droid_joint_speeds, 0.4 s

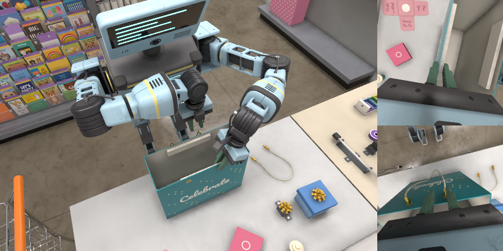R joints 142 6 -91 98 -65 88 -88, 387 50 290, 0 0 -100, 1 100 0, 28. L joints 127 28 -86 84 -70 80 -33, 555 58 266, 0 -39 -92, -100 1 0, 13. Torso joints 402. Base. Camera 918 -173 1043, -57 21 -79, 41 91 -5

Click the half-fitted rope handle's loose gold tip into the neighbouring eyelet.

[0.07, 0.63, 0.04, 0.47, 0.08, 0.10, -0.13, 0.75, 0.00, 0.03, -0.01, 0.06, -0.01, -0.02, 0.07, 1.00, 0.002, 0.000, 0.000, 0.000]
